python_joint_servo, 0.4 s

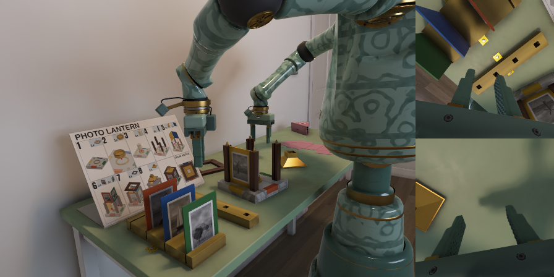R joints 77 56 -113 98 91 -64 -10, 400 -326 86, 1 1 -100, 97 -23 0, 62. L joints 87 56 -109 106 103 -80 92, 420 289 181, 1 -1 -100, 29 -96 1, 31. Torso joints 449. Base. Camera 128 904 394, 39 -89 -23, -92 -39 -5
right.servo_j([1.340, 0.973, -1.980, 1.702, 1.593, -1.122, -0.179])
right.gripper.move(0.062)
left.servo_j([1.517, 0.975, -1.898, 1.846, 1.791, -1.396, 1.602])
left.gripper.move(0.031)
torso.move(0.449)
base.move(0.000, 0.000, 0.000)

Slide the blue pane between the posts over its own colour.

left.servo_j([1.525, 1.039, -1.914, 1.800, 1.808, -1.374, 2.017])
